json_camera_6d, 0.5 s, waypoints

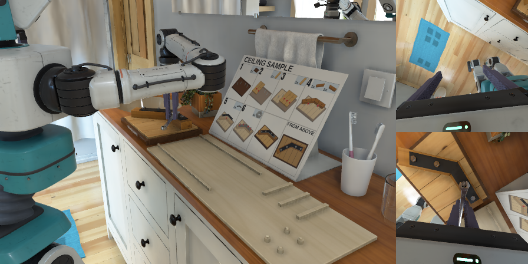R -91 -57 1172, 1 93 36, 98 6 -20, 13. L -646 -216 1184, 2 93 36, 90 14 -40, 128. Base. Camera 439, -1 -93 -36
{"right": {"position": [-0.091, -0.057, 1.172], "rotation": [0.209, -0.352, 0.912, 0.978, 0.065, -0.200], "gripper": 0.013}, "left": {"position": [-0.646, -0.216, 1.184], "rotation": [0.428, -0.331, 0.841, 0.904, 0.139, -0.405], "gripper": 0.128}, "base": [0.000, 0.000, 0.000]}

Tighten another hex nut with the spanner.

{"right": {"position": [-0.098, -0.058, 1.174], "rotation": [0.333, -0.342, 0.879, 0.943, 0.108, -0.316], "gripper": 0.000}, "left": {"position": [-0.646, -0.216, 1.184], "rotation": [0.428, -0.331, 0.841, 0.904, 0.139, -0.405], "gripper": 0.128}, "base": [0.000, 0.000, 0.000]}
